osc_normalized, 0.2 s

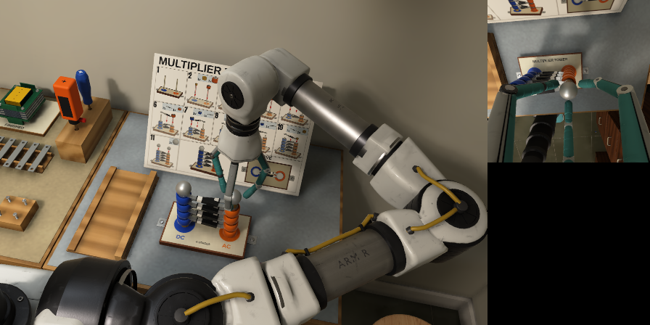R 416 -239 158, -1 0 -100, -62 -79 0, 40, tips 0 -27 200, 23 13 199, -23 13 199. Base. Camera -137 -253 870, 68 0 -74, 10 -99 9

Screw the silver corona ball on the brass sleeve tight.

[0.002, -0.002, -0.001, 0.009, -0.010, 0.707, 0.54, 0.000, 0.000, 0.000, 0.000, 0.000, 0.000, 0.000, 0.000, 0.000, 0.000, 0.000, 0.000]
